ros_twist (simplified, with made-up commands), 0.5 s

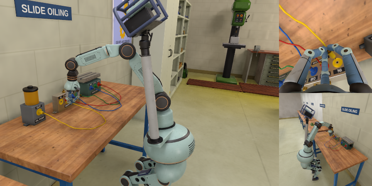R 458 290 84, 6 2 -100, 76 65 6, 0, tips 0 -3 147, 12 7 147, -8 2 144. Base. Camera -528 1111 575, 48 -82 -32, -85 -52 5

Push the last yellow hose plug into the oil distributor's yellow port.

twist: {linear: {x: 0.024, y: 0.005, z: -0.002}, angular: {x: 0.01, y: -0.02, z: -0.02}}
gripper: {position: 0.000}
thumb: {thumb_x: 0.000, thumb_y: 0.006, thumb_z: -0.004}
index: {index_x: -0.007, index_y: -0.004, index_z: -0.006}
middle: {middle_x: 0.007, middle_y: -0.004, middle_z: -0.005}
cmd_vel: {linear: {x: 0.000, y: 0.000}, angular: {z: 0.000}}
